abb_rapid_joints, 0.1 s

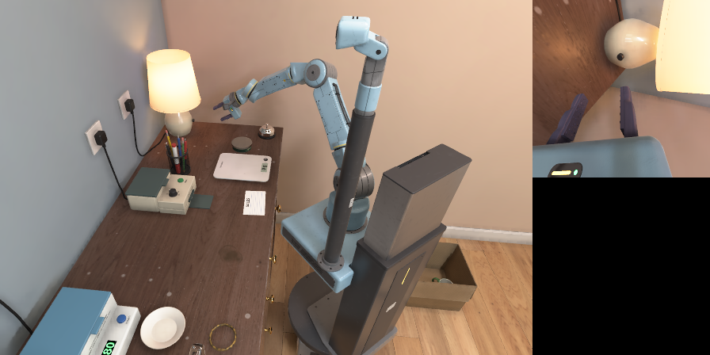R joints 17 45 36 87 54 23 -17, 739 176 133, 56 66 -50, 32 38 87, 50. Torso joints 470. Base. Camera -511 773 852, 64 -45 -63, -56 -83 2
MoveAbsJ [16.9,44.6,36.2,86.6,54.1,22.8,-16.9], vmax, fine, tool0;
g_MoveTo 50.4;
Set_torso [470.3];
Set_base [0.0,0.0,0.0];

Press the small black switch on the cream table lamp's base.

MoveAbsJ [18.0,42.7,36.0,87.7,53.6,24.7,-16.4], vmax, fine, tool0;
g_MoveTo 72.0;
Set_base [-0.1,0.1,0.0];
